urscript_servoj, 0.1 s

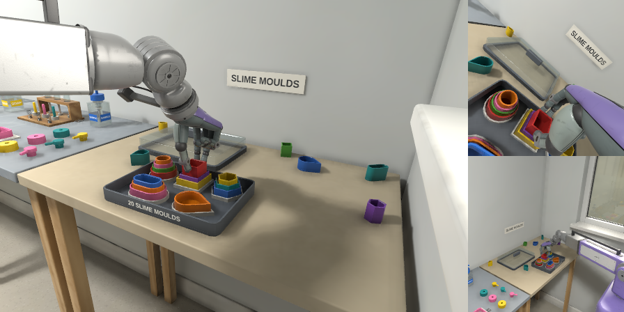R joints 21 86 109 19 -52 -32, 710 -192 60, 1 -1 -100, 100 7 1, 34, tips 15 22 122, 24 71 123, 6 71 123, -8 29 66, -17 31 59. Torso joints 602. Base. Camera 271 -525 293, 82 44 -37, 49 -87 3
servoj([0.3712, 1.4999, 0.109, 0.3257, -0.9141, -0.5636])
rq_move(163)
set_thumb([0.015, 0.022, 0.122])
set_index([0.024, 0.071, 0.123])
set_middle([0.006, 0.071, 0.123])
set_ring([-0.008, 0.029, 0.066])
set_little([-0.017, 0.031, 0.059])
set_torso([0.602])
set_base([0.000, 0.000, 0.0000])

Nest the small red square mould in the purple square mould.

servoj([0.3705, 1.4816, 0.109, 0.3293, -0.8961, -0.5703])
rq_move(159)
set_thumb([0.015, 0.021, 0.122])
set_index([0.024, 0.072, 0.123])
set_middle([0.007, 0.072, 0.123])
set_ring([-0.008, 0.029, 0.065])
set_little([-0.017, 0.031, 0.058])
